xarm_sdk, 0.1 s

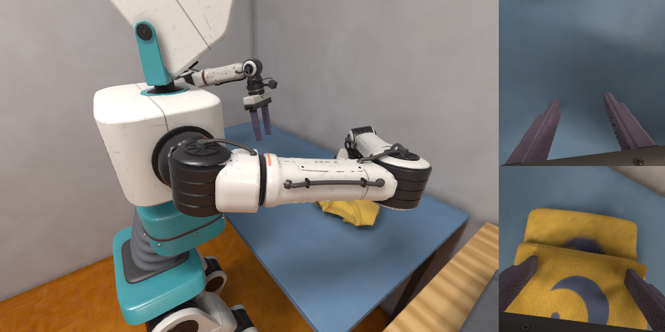R 655 -120 64, 43 19 -88, 41 -91 0, 128. L 459 202 202, 8 -16 -98, -91 -42 0, 64. Base. Camera -33 -520 555, 43 75 -50, 85 -52 -4
right.set_servo_cartesian([655.1, -120.1, 64.4, -180.0, -27.9, 24.4])
right.set_gripper_position(848)
left.set_servo_cartesian([459.0, 202.4, 201.8, -179.8, -10.2, -65.1])
left.set_gripper_position(423)
base.move(0.0, 0.0, 0.0)

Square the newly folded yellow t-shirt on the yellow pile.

right.set_servo_cartesian([662.2, -116.9, 57.4, -179.9, -27.8, 24.4])
right.set_gripper_position(850)
left.set_servo_cartesian([460.2, 202.4, 201.2, -179.9, -10.1, -65.0])
base.move(0.1, 0.0, 0.0)
